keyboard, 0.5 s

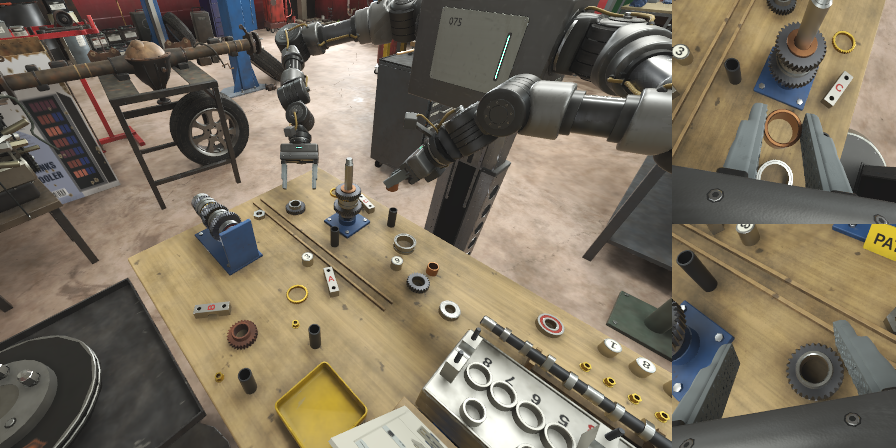R -107 523 759, 0 68 -74, -100 0 0, 76. L 136 399 606, -53 76 38, 58 -1 81, 28. Base. Camera 618, 0 67 75, 100 0 0

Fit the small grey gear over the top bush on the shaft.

R> a14 f34 w4 k1 e6 L> a83 r46 w75 e2 x12
